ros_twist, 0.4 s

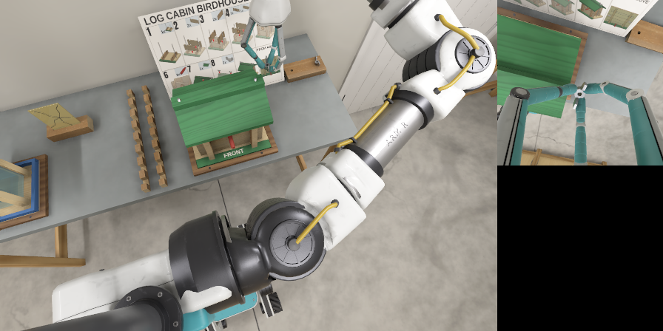R 459 -350 256, 0 -1 -100, -30 -96 0, 10, tips 0 -12 199, 9 5 199, -10 7 199. Base. Camera 4 -156 792, 35 -9 -93, -33 -94 -3

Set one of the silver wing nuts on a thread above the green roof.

twist: {linear: {x: -0.033, y: 0.052, z: 0.016}, angular: {x: 0.01, y: 0.01, z: -0.06}}
gripper: {position: 0.000}
thumb: {thumb_x: 0.000, thumb_y: -0.009, thumb_z: 0.003}
index: {index_x: 0.010, index_y: 0.009, index_z: 0.003}
middle: {middle_x: -0.014, middle_y: 0.005, middle_z: 0.004}
cmd_vel: {linear: {x: 0.000, y: 0.000}, angular: {z: 0.000}}
